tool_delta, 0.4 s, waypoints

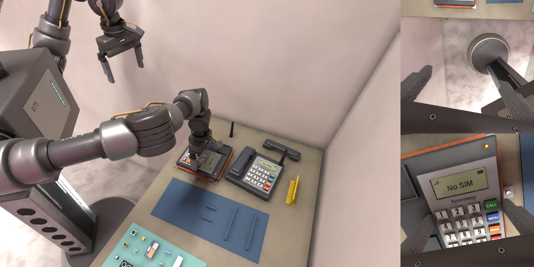R -7 705 561, 0 100 0, -45 0 -89, 110. L -249 360 649, 0 100 0, -62 0 -79, 110. Base. Camera 754, -1 71 70, 100 1 0

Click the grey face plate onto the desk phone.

R499500489 L500500500 B500500500
